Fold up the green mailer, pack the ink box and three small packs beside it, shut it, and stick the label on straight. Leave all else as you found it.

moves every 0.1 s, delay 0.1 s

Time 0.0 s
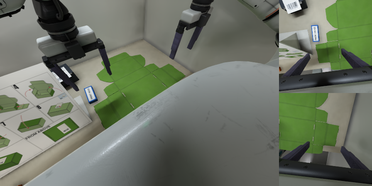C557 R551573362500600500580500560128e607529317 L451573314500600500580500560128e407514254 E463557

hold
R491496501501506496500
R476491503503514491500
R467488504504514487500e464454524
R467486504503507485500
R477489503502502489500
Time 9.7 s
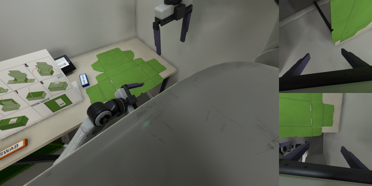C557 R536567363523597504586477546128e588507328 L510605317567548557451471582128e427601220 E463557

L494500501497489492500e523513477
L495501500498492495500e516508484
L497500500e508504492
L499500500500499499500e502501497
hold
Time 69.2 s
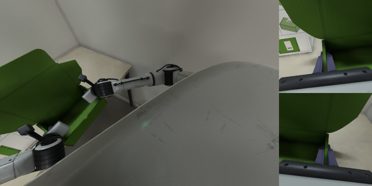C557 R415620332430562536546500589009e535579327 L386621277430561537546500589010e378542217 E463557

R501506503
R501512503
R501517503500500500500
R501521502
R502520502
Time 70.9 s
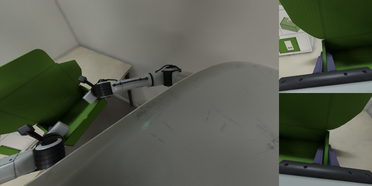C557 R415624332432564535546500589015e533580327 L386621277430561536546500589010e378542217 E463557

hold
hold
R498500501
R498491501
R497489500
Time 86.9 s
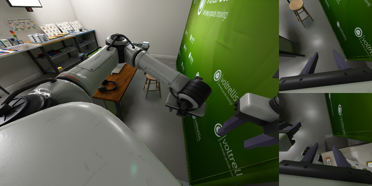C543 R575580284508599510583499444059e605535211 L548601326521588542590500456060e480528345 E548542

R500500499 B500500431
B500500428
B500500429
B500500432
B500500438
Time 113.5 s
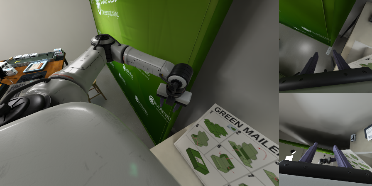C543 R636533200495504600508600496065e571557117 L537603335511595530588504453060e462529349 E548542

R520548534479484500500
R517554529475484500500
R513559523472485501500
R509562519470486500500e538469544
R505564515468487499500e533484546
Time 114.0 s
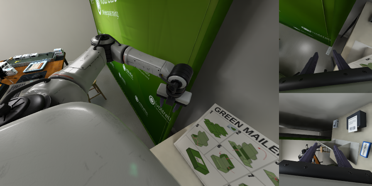C543 R644563215466548581515588455065e596532136 L537603335511595530588504453060e462529348 E548542

R501566511466488499500
R498565507465489499500
R495563503465491498500
R491562499465492497500
R488561497465493496500
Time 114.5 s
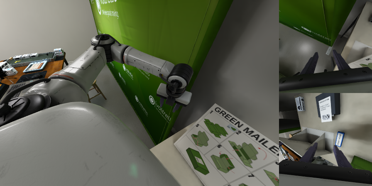C543 R643595218455583534528549418065e607529157 L537603335511595530588504453060e462529348 E548542

R486559495464493495500
R486553494467494495500e506513541
R491532496480497496500
hold
R500500499
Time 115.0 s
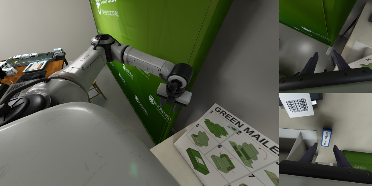C543 R636619216461590483539500408065e611534178 L536603335511595529588504453060e462529348 E548542

hold
R500500501
hold
R500500501
R500500501
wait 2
R496516499
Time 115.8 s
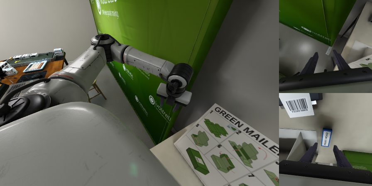C543 R637619216461591484539500408065e611534178 L537603335511595529588504453060e462529348 E548542

R493532498
R494536497
R495532498500499500500
R497526499
R499519500
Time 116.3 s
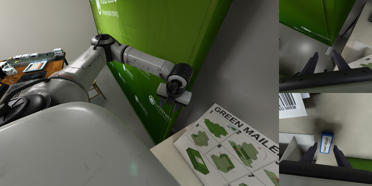C543 R633635215461590483539500408065e611540179 L537603335511595529588504453060e462529349 E548542

R501510500
hold
hold
hold
hold
Re500497501
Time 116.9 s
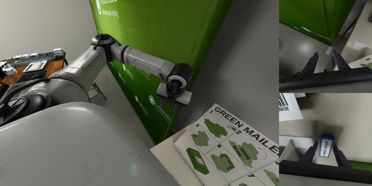C543 R634639215461591483539500408065e611543180 L537603335511595529588504453060e462529349 E548542

R500500499
hold
hold
R500500500500500500468
hold
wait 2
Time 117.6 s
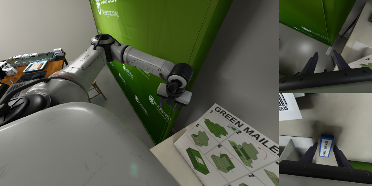C543 R634639215461591483539500408065e611542180 L537602335511595529588504453060e462529348 E548542

hold
hold
hold
hold
R500490500
R500473500
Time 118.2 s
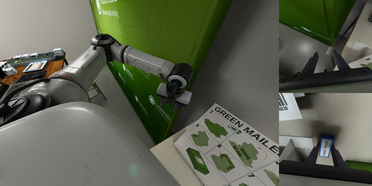C543 R634638215461591483539500408044e611542180 L537602335511595529588504453060e462529348 E548542

R500458499502502499500
R500452497505506499500e497475471
R501449495509511498500e493475460
R502446493513516497500
R504443491516519497500
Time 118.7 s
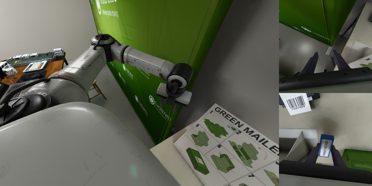C543 R634611213465594502525511404044e608530159 L536603335511595529588504453060e462529348 E548542

R505442489517521498500
R505442488516522500500
R505443485516523501500
R505444482516524502500
R505445479515525504500
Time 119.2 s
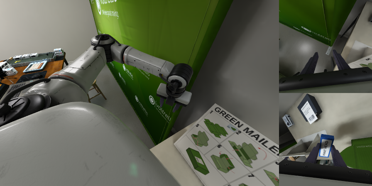C543 R637580205476587544483541410044e593534132 L537603335511595529588504453060e462529349 E548542

R504446475515526506500
R503448471515527508500
R500452466515527510500e477525482
R497456461515527513500
R494464457514527516500
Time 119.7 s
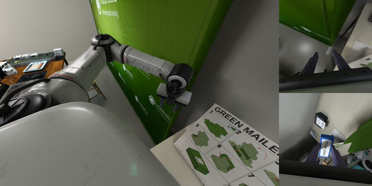C543 R638552188495567574436555446044e580546120 L537603335511595529588504453060e462529349 E548542

R489474452513526519500
R484485449512525521500
R480497447510523523500e466511484
R478509448507521525500e457499480
R477520450504519525500e452488479
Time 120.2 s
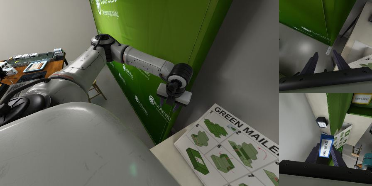C543 R631545163508553585406532489044e567555114 L536603335511595529588504453060e462529349 E548542

R478529454500519524500e453486483
R481537458497519523500e460491489
R485546462494520521500
R489553466491522520500
R494557471488524518500
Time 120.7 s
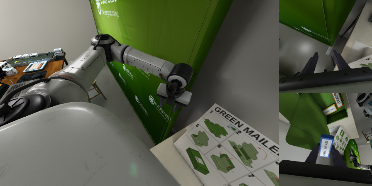C543 R620568137517563576406487531044e540550106 L536603335511595529588504453060e462529349 E548542

R501559475486525515500e473499499
R508561480483527512500e476499500
R513561483481530509500e477499501
R517559486480531506500
R522556489480531503500
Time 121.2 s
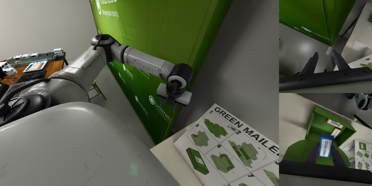C543 R625602127532587538440488579044e528549106 L537603335511595529588504453060e463529349 E548542

R519541494484523500500
R510517499492510499500
hold
hold
R500500500
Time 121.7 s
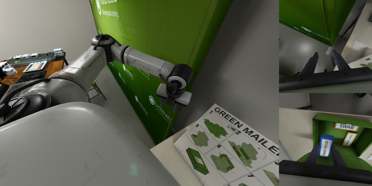C543 R630613125538591517458500591044e530545105 L537603335511595529588504453060e463529349 E548542

R501509500
R501526502500501500500e502511501
R502537502
R503537502
R502532502
